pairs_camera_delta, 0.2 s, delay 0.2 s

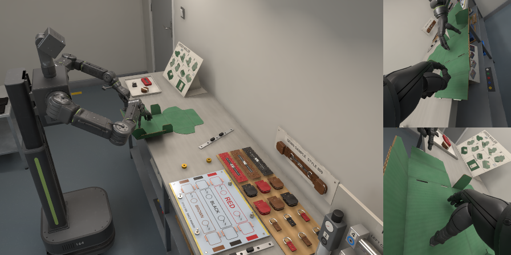R -299 -29 2032, -1 84 54, 32 -51 80, 81, tips 13 -11 103, 18 90 104, 3 89 106, -10 90 103, -24 88 86. L -438 -164 2194, 16 82 55, -83 -19 53, 0, tips 28 -66 79, 24 -92 101, 4 -34 54, -9 -31 49, -19 -31 46. Base. Camera 1947, 1 -83 -55

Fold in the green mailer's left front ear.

R: position x=+2 y=-2 z=+9 rotation rx=-0.6 ry=-15.4 rz=-9.9 thumb thumb_x=-1 thumb_y=-1 thumb_z=-1 index index_x=+0 index_y=+0 index_z=+0 middle middle_x=+0 middle_y=+0 middle_z=+0 ring ring_x=+0 ring_y=+0 ring_z=+0 little little_x=+0 little_y=+0 little_z=+0 | L: position x=-58 y=+23 z=+5 rotation rx=+14.9 ry=+8.8 rz=-3.9 thumb thumb_x=+0 thumb_y=+0 thumb_z=+0 index index_x=+0 index_y=+0 index_z=+0 middle middle_x=+0 middle_y=+0 middle_z=+1 ring ring_x=+0 ring_y=+0 ring_z=+1 little little_x=+1 little_y=+0 little_z=+0 | base forward=+0 left=+0 turn_left=+0.0
